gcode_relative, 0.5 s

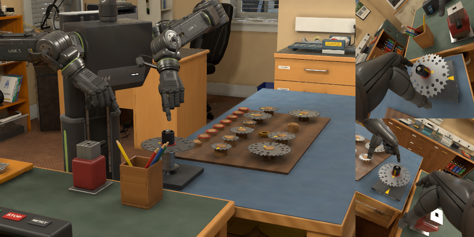R 505 -301 205, -12 28 -95, 92 38 0, 59, tips 12 -11 103, 13 86 105, 5 37 62, -8 34 55, -18 32 50. L 550 -126 172, 0 1 -100, -87 50 0, 61, tips 13 10 103, 13 -89 104, 5 -37 62, -8 -34 55, -18 -33 50. Base. Camera 1748 -1022 557, -76 59 -26, 62 79 -1

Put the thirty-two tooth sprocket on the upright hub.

T1 G91 G1 X-1.8 Y1.1 Z1.2 A-0.1 B-0.1 C0.0 S59.4
T2 G91 G1 X-1.4 Y0.9 Z1.6 A-0.1 B-0.1 C0.0 S60.5
M100 (base) 0.1 -0.4 0.0
